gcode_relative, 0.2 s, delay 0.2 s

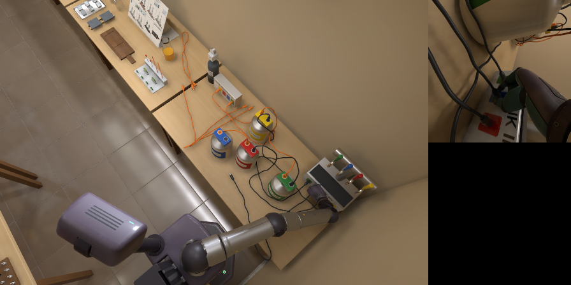R 768 -144 835, 57 1 -82, -1 100 0, 2, tips 16 36 124, 16 60 126, 7 45 63, -10 43 56, -22 42 51. Base. Camera 151 -20 2332, 22 29 -93, 78 -63 -1

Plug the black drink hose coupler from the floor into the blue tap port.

G91 G1 X-2.5 Y-0.2 Z-0.4 A0.0 B0.0 C0.0 S4.5
M100 (thumb) -0.4 -12.9 3.2
M100 (index) -1.3 13.9 3.6
